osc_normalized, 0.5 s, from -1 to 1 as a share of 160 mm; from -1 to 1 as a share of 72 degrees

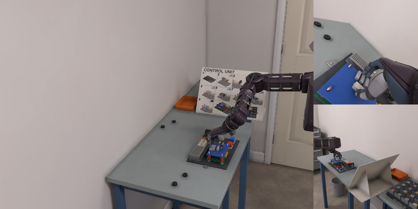R 518 93 68, 7 1 -100, 100 2 7, 39, tips 13 11 104, 20 61 106, 5 63 106, -8 36 47, -18 35 42. Base. Camera 114 1571 992, 40 -82 -41, -91 -41 -5

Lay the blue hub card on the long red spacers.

[0.010, -0.007, -0.001, 0.000, -0.001, -0.013, 0.40, 0.000, 0.000, 0.000, 0.000, 0.000, 0.000, 0.000, 0.000, 0.000, 0.000, 0.000, 0.000, 0.000, 0.000, 0.000, 0.000, 0.000, 0.000]
